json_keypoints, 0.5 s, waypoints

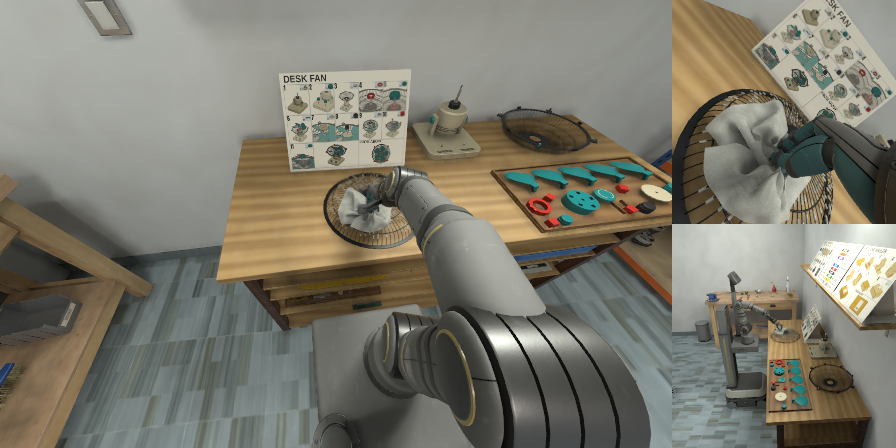R 405 -15 59, 1 0 -100, 100 -1 1, 0, tips 19 42 102, 19 53 107, 5 35 101. Base. Head -9 53. Camera 12 148 533, 60 -9 -79, -15 -99 0
{"arm": {"points": [404.2, -15.2, 179.0, 395.2, -15.0, 59.0, 415.2, -15.2, 59.1], "thumb": [19.1, 41.8, 101.9], "index": [19.1, 52.7, 107.4], "middle": [4.8, 35.1, 100.7]}, "base": [0.0, 0.0, 0.000], "head": [-0.148, 0.919]}

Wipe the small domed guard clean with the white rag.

{"arm": {"points": [436.6, -91.3, 177.5, 426.6, -91.4, 57.5, 446.6, -91.5, 57.5], "thumb": [18.7, 70.3, 82.5], "index": [15.2, 19.0, 90.0], "middle": [3.7, 32.4, 99.0]}, "base": [0.1, -0.2, 0.000]}
